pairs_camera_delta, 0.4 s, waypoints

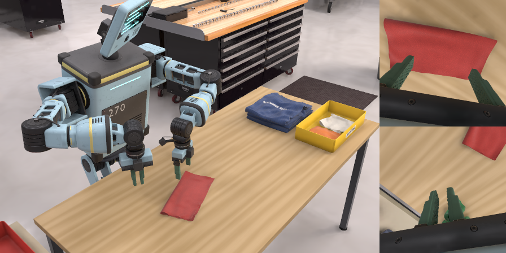R -188 199 1426, 1 86 51, 95 -17 26, 16. L -28 182 1667, 2 86 51, 39 -48 79, 96. Base. Camera 1138, -2 -86 -51

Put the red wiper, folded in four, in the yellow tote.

R: position x=+0 y=+0 z=+0 | L: position x=+20 y=+88 z=+37 rotation rx=-0.2 ry=-1.9 rz=-1.4 | base forward=+0 left=+0 turn_left=+0.0
